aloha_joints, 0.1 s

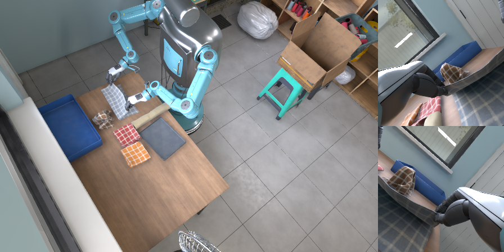R joints 67 42 -96 121 -13 -77 101, 527 -131 80, 49 7 -87, 87 -4 48, 0, tips 15 39 125, 24 48 125, 5 48 126. L joints 80 35 -108 117 -8 -77 108, 535 90 80, 48 -10 -87, -87 4 -49, 0, tips 15 -42 125, 17 -54 126, 4 -49 124. Torso joints 257. Base. Camera 932 908 1505, -39 -31 -87, -78 61 13
[1.388, 0.608, -1.889, 2.040, -0.148, -1.340, 1.884, 0.00, 0.015, -0.042, 0.125, 0.017, -0.054, 0.126, 0.004, -0.049, 0.124, 1.178, 0.738, -1.667, 2.107, -0.219, -1.352, 1.755, 0.00, 0.015, 0.039, 0.125, 0.024, 0.048, 0.125, 0.005, 0.048, 0.126, 0.257, 0.000, 0.000, 0.000]

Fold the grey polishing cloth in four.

[1.324, 0.606, -1.921, 2.050, -0.273, -1.387, 1.927, 0.00, 0.017, -0.065, 0.116, 0.019, -0.037, 0.120, 0.005, -0.044, 0.122, 1.118, 0.734, -1.707, 2.110, -0.351, -1.382, 1.805, 0.00, 0.017, 0.062, 0.116, 0.019, 0.035, 0.119, 0.005, 0.041, 0.122, 0.256, 0.000, 0.000, 0.000]
